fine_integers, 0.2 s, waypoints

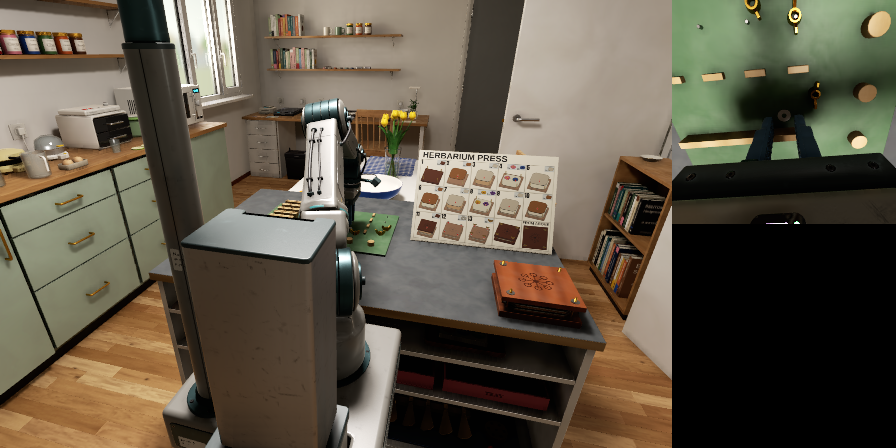R 686 103 43, 0 1 -100, -100 2 0, 25. Base. Camera -454 -163 560, 88 24 -42, 26 -96 -1
68563,10346,4346,-21997,22394,97,2462,0,0,0

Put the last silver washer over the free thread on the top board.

68564,10263,2479,-21992,22388,87,2462,0,0,1
